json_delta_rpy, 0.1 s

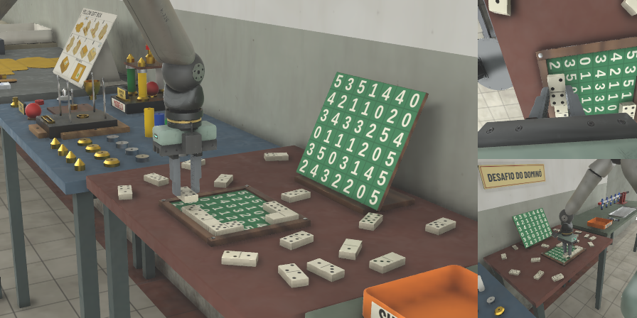R 508 28 54, 0 0 -100, 100 -5 0, 27. Base. Camera -6 -1122 475, 46 84 -28, 88 -48 0

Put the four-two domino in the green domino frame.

{"arm": {"position": {"x": 0.6, "y": 5.7, "z": -1.8}, "rotation": {"roll": -0.1, "pitch": 0.1, "yaw": 0.7}, "grip": 0.00}}
